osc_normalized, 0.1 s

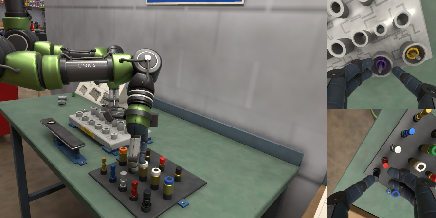R 478 -282 121, 0 0 -100, 30 96 0, 23, tips 0 -20 145, 12 19 146, -12 19 146. L 438 262 85, 2 -7 -100, -7 99 -7, 35, tips 0 28 145, 12 -23 147, -12 -24 147. Base. Camera 400 -798 440, 24 92 -32, 97 -23 9

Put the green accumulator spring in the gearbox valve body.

[0.000, 0.000, 0.000, 0.000, 0.000, 0.000, 0.64, 0.000, 0.000, 0.000, 0.000, 0.000, 0.000, 0.000, 0.000, 0.000, 0.002, -0.005, 0.071, 0.000, 0.000, 0.000, 0.51, 0.000, -0.010, 0.001, 0.000, 0.000, 0.000, 0.000, 0.000, 0.000, 0.000, 0.000, 0.000]
